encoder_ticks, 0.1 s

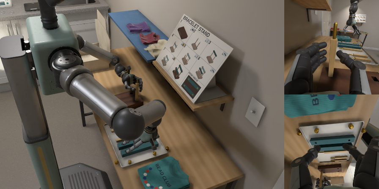R joints 90 75 -120 120 -53 -2 -49, 374 -309 116, 0 27 -96, -100 1 1, 60, tips 0 -40 145, 23 102 130, 0 38 146, -23 103 129. L joints 29 44 -59 71 -33 58 111, 506 120 126, 13 -99 0, -99 -13 0, 26, tips 0 22 145, 23 -21 146, 0 -21 146, -23 -21 146. Torso joints 845. Base. Camera -17 -1105 1113, 33 72 -61, 92 -39 3
3073,2899,682,3414,1446,2020,1489,60,0,-40,145,23,102,130,0,38,146,-23,103,129,2376,2554,1381,2854,1669,2704,3306,26,0,22,145,23,-21,146,0,-21,146,-23,-21,146,845,0,0,2048

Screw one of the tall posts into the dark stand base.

3073,2900,682,3414,1446,2020,1489,61,0,-40,145,23,103,129,0,38,146,-23,103,129,2369,2567,1402,2884,1665,2690,3319,26,0,22,145,23,-22,146,0,-21,146,-23,-21,146,845,0,0,2048
